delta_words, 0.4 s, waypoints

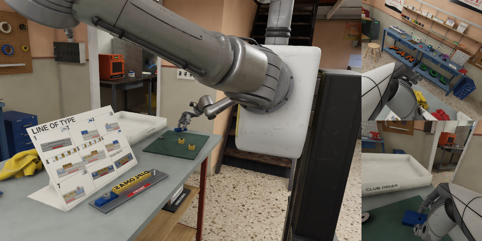R 25 486 1542, -40 90 -17, -42 -1 91, 12, tips 15 31 133, 21 71 135, 7 47 72, -11 44 63. L -269 -46 826, -18 57 80, 95 -11 29, 104, tips 9 10 133, 25 -112 135, 6 -113 135, -11 -113 131. Base. Camera 542, 1 27 96, 100 -4 0

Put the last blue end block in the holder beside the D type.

R left 16 up 34 near 78 tipaway 13 ccw 2 tipright 2 close 12t502521493i499478492m500501497r500501497 L right 0 tipaway 0 B500500500
